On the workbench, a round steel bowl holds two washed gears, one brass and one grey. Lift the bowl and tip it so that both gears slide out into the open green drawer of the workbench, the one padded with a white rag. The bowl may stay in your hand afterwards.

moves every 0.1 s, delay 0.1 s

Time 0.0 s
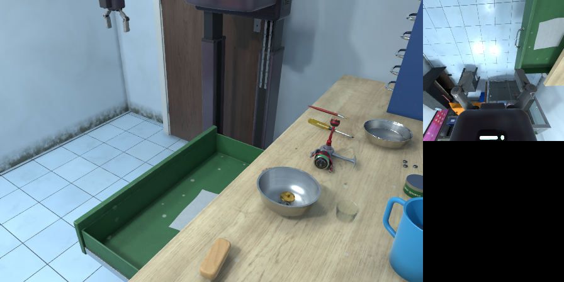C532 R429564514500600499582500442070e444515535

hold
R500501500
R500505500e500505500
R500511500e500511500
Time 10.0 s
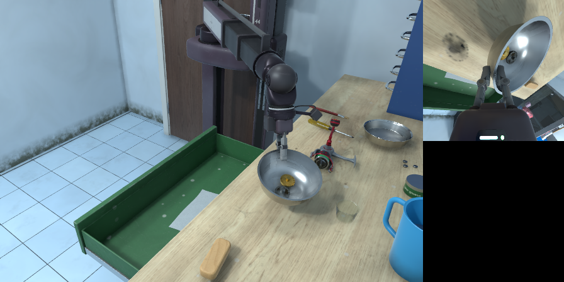C532 R548622427506595470518469407010e541576467

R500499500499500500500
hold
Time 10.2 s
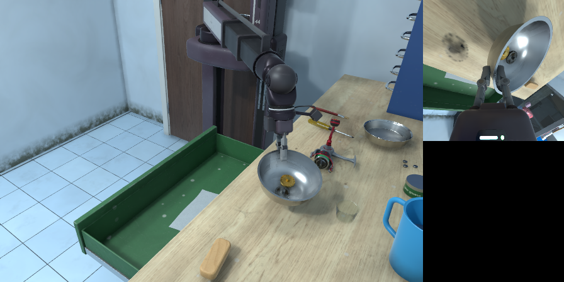C532 R548622427506595469518469407010e541576467

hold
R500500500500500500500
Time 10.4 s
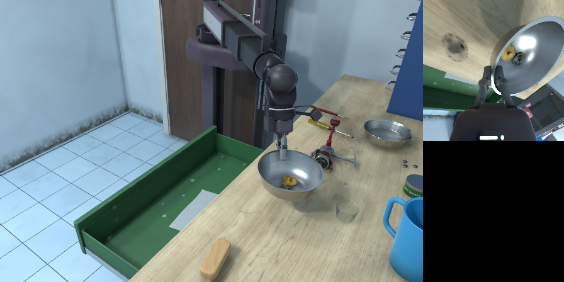C532 R548622427506595469518469407005e541576467

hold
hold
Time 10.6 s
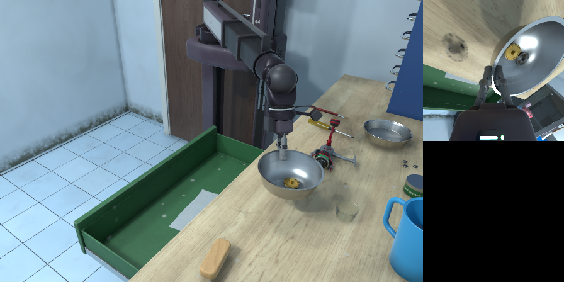C532 R548622427506595470518469407004e541576467

R494499504499498500500
R487499509499496500500
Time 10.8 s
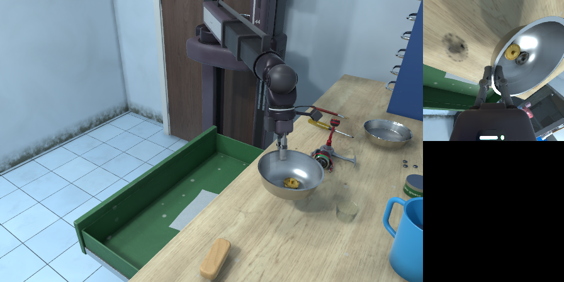C532 R548622427506595470519469407004e541576467

R480499514499494500500
R474499517498493500500
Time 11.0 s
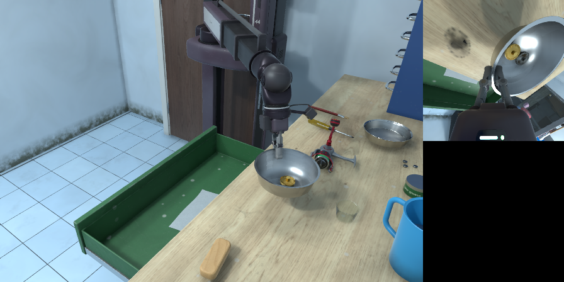C532 R545622430508595469522469408004e539576469

R466499520498491501500
R460499521497489503500
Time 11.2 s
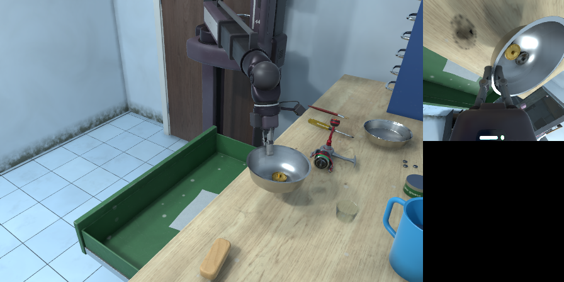C532 R537622435509594469530467410004e530576475

R457498516495490507500
R456498509494493512500
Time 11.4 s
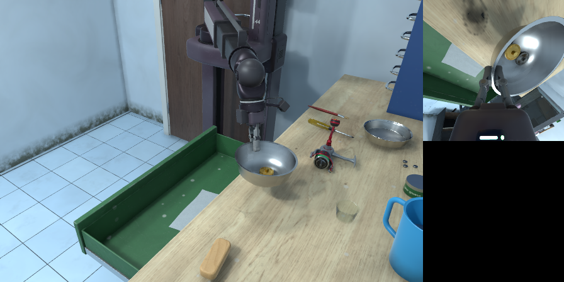C532 R530622438509594467536466413004e525576478

R457497505494494515500
R458496503494494515500
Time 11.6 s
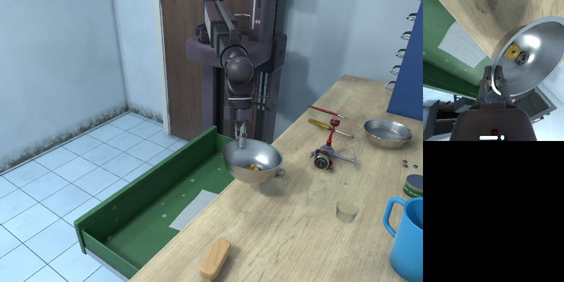C532 R520621440501593464544467416004e520576482

R459494502493495515500
R460493502494496516500
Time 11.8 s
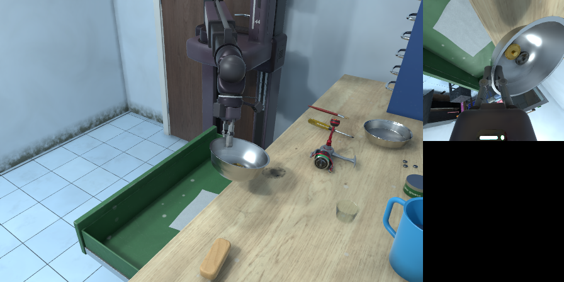C532 R511621440493591460551469420004e515576485

R462492502494496516500
R464490501494496516500
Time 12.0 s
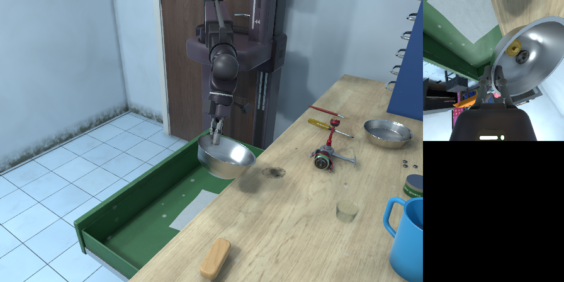C532 R503619441484588456557472423004e512576487

R464489500494496516500
R466488500494496516500
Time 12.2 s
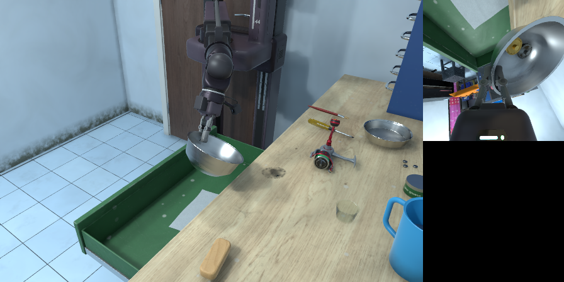C532 R495617441475584452563476426004e508576490

R467486500494497516500
R467485500494497516500
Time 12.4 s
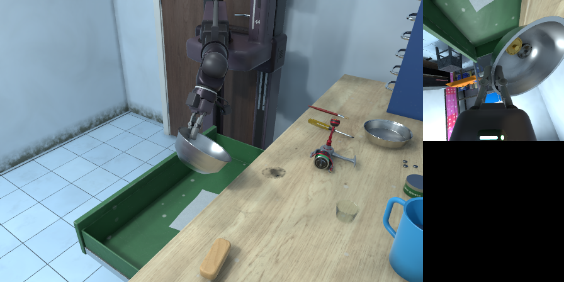C532 R487614441467578448567481429004e506576492

R469483500495498516500
R470482500495498517500
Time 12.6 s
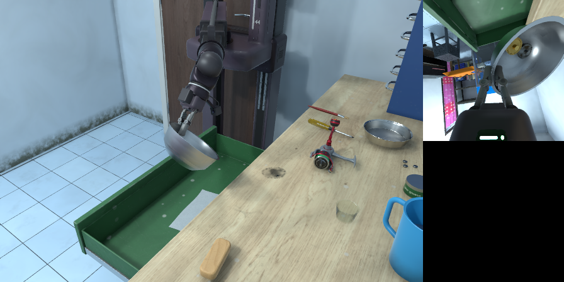C532 R480611441459572444571487431004e503576494

R472481501495498517500
R474481501495498516500
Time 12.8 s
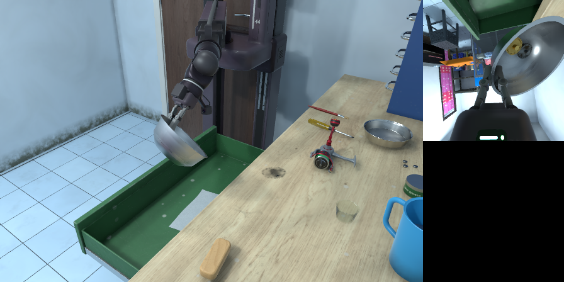C532 R473607441451565441573494432004e500576495

R478483501495498514500
R482485501496499512500
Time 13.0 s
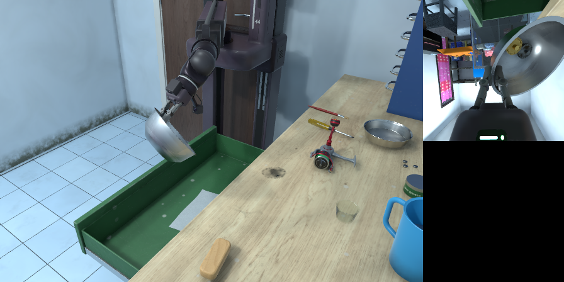C532 R468604442445557439575500433004e498576497

R486488501497500509500
R491491501497500506500
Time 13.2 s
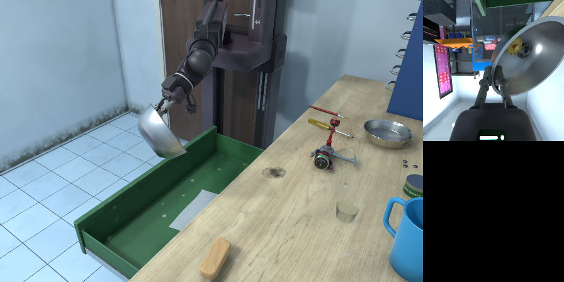C532 R464601442441550437575505434004e497576498

R496494500498499503500
hold
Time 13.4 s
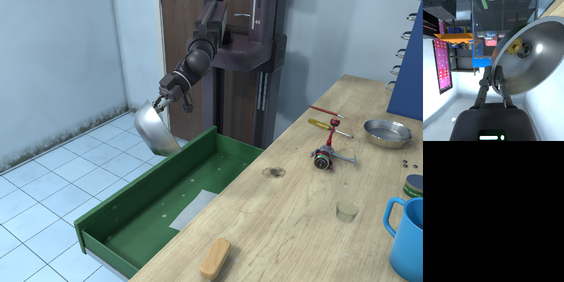C532 R463599442439547436575507434004e496576499

R500499500
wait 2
R500502501
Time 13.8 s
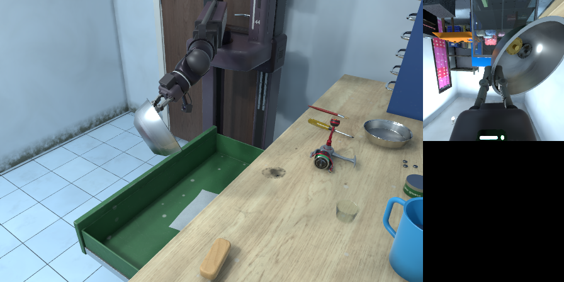C532 R463599442439547436575507434004e495576499

R500506500e500506500
R500511500e500511500
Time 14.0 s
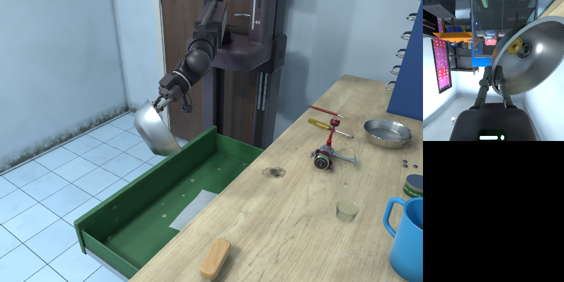C532 R463600442440547436575507434004e495577499

R500516500e500516500
R500520500e500520500
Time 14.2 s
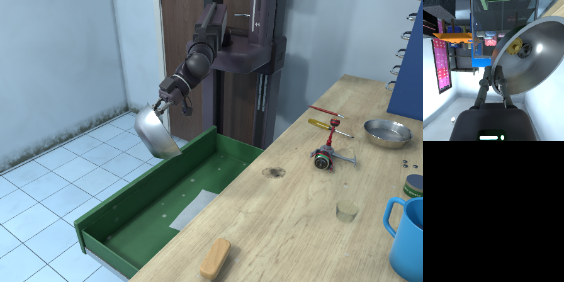C532 R463603442440547436575507434004e495579499

R500524500e500521499
R500527500e499522499
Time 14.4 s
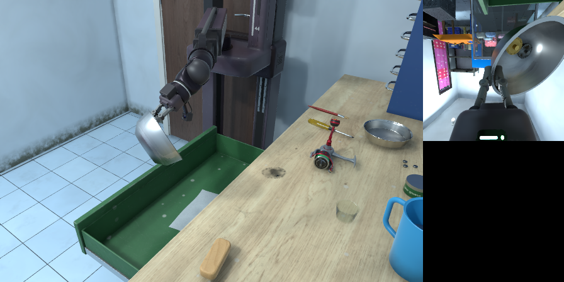C532 R463607442440547436575507434004e495583499

R500528501e499522499
R500526500e500522500
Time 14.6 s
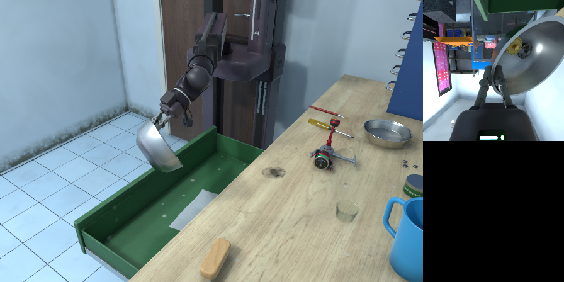C532 R463613442440548436575507434004e495588498

R500525500e500522500
R500525500e500522500
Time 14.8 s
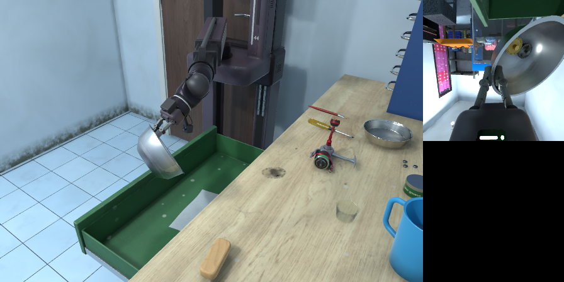C532 R463618442440549436575507434004e495593498

R500524500e500522500
R500524500e500522500
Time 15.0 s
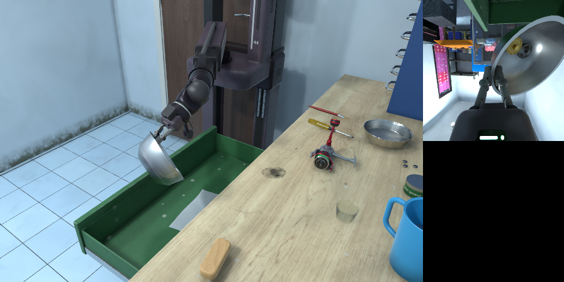C532 R463623442440549436575507434004e495598498

R500524500e500522500
R500524501e500522500
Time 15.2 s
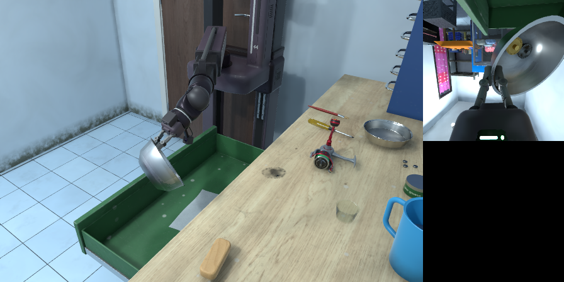C532 R463628442440549436575507434004e495603498

R500526501e500522500
R500526500e500522499
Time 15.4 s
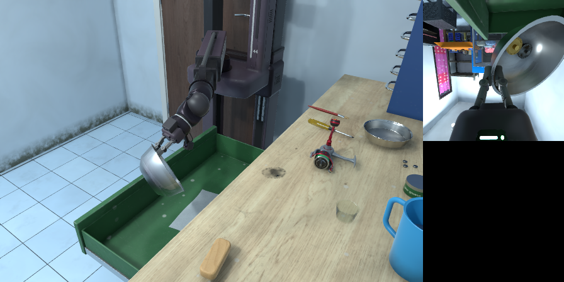C532 R463633442440548436575507434004e495608498

R500525500e500522499
R500525500e500522500
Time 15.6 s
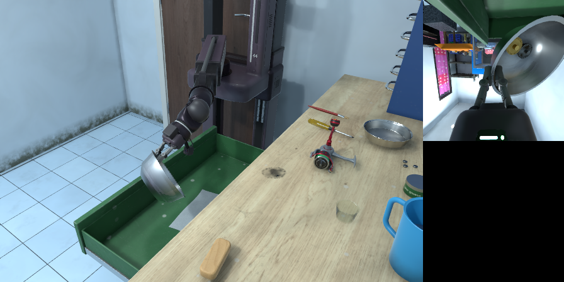C532 R463638442440549437575507434004e495613498

R501524500e501522500
R500525500e500522500
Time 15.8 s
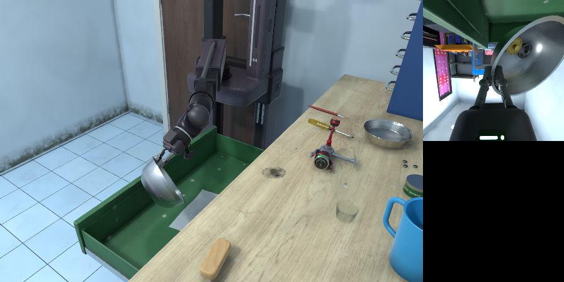C532 R463643442440549436575507434004e495618498

R500525500e500522500
R500525500e500522500
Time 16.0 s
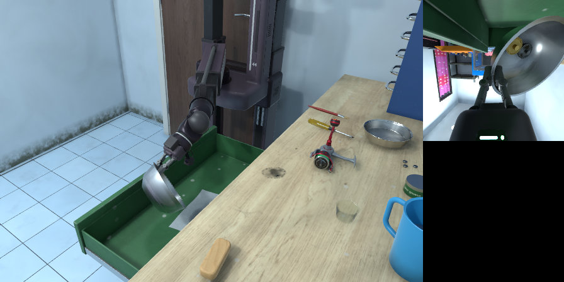C532 R463648442440549436575507434004e495623498

R500524500e500522500
R500523500e500522500
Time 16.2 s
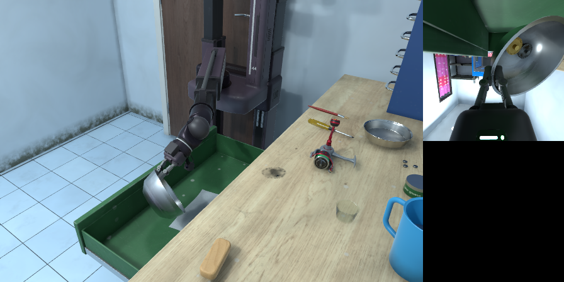C532 R463653442440549436575507434004e495628498

R500520500e501522501
R500515501e501518501
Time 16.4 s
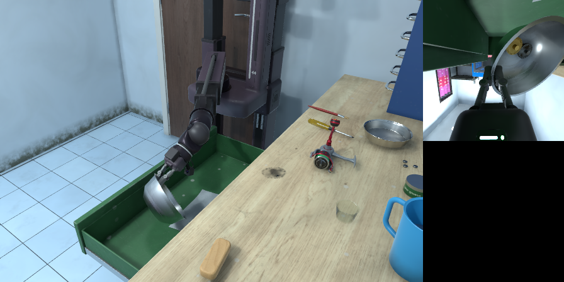C532 R463658442440548436575507434004e495633498

R500509501e501511501
R500503500
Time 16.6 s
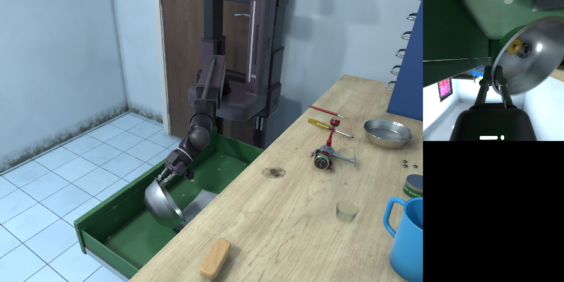C532 R463661442439547436575507434004e495638499

hold
hold
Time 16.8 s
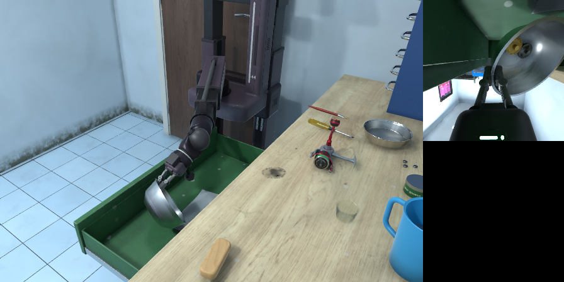C532 R463661442440547436575507434004e495639499

hold
R501499500501499502500
R502497500502498505500
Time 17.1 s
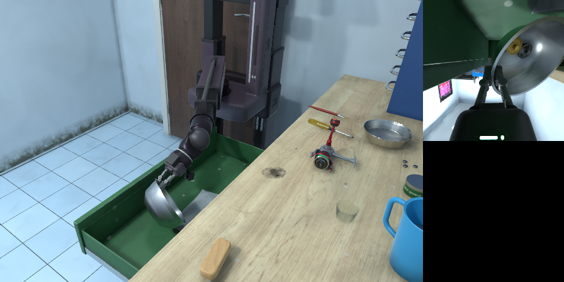C532 R463661442440547436575507434004e495638499

R503495501503498508500
R504494501504497510500
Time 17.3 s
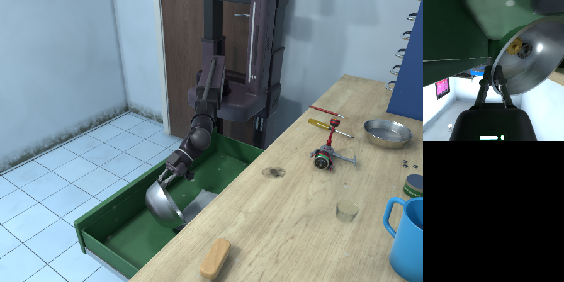C532 R463661442438546436576512436004e496638499

R505493500504497511500
R505493500504497511500
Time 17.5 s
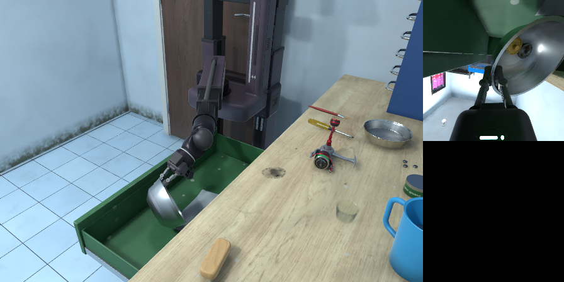C532 R464660442436543436576520438004e498638499

R505493500504498511500
R505493500504498511500
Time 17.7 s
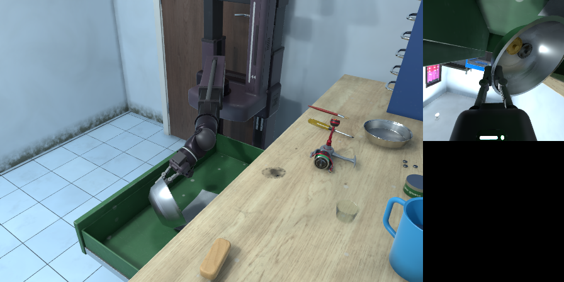C532 R465658442434540436575529441004e499638499

R506492500505498511500
R507492500505498512500
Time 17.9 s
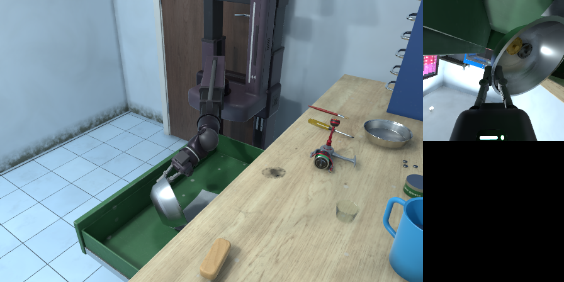C532 R466657442432537437573537443004e501639498

R507491500505499512500
R507492500505499511500
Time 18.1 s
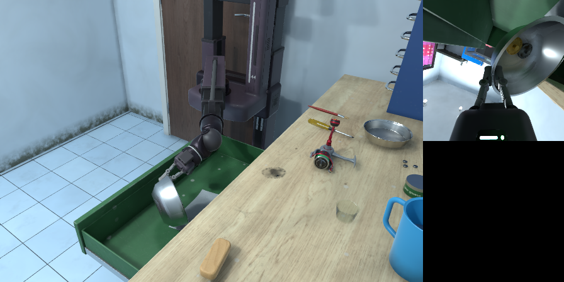C532 R468655442430534438570546446004e503639498

R508491500505499511500
R508490500505499511500
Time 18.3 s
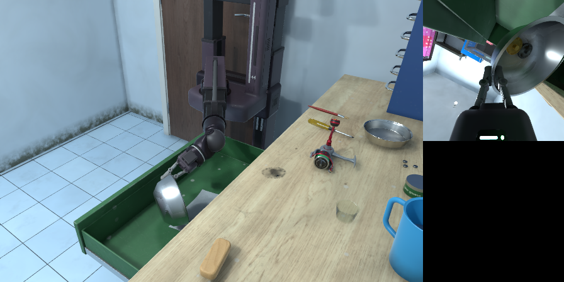C532 R470654442427530438566554448004e506639498

R508490500505500511500
R509490500505500511500
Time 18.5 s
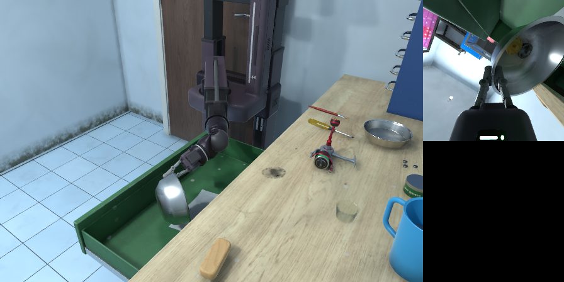C532 R471652442425526439562562451004e508639497

R510490500505500511500
R509490500505500511500
